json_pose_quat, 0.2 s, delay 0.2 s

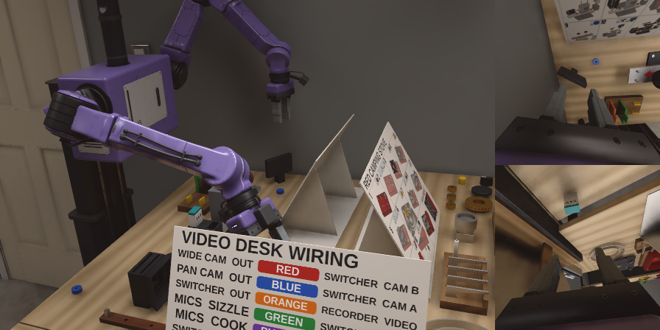R 691 -458 213, 54 -17 -82, 30 95 0, 62. L 430 339 252, 0 0 -100, -29 -96 0, 39. Base. Camera 986 -1230 755, -38 85 -37, 92 38 -8
{"right": {"position": [0.691, -0.458, 0.213], "rotation": [0.294, 0.145, 0.944, -0.047], "gripper": 0.062}, "left": {"position": [0.430, 0.339, 0.252], "rotation": [0.001, -0.989, 0.148, -0.001], "gripper": 0.039}, "base": [0.000, 0.000, 0.000]}

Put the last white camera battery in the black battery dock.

{"right": {"position": [0.692, -0.459, 0.115], "rotation": [0.298, 0.144, 0.943, -0.046]}, "left": {"position": [0.430, 0.340, 0.252], "rotation": [0.000, -0.989, 0.148, -0.001]}, "base": [0.000, 0.000, 0.001]}
